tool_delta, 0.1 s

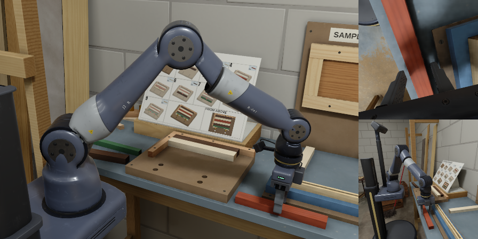R 281 570 831, -2 100 0, 46 0 89, 46. Base. Camera 601, 1 38 93, 100 -2 0

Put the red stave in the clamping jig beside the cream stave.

R500499510500500500500 B500500500
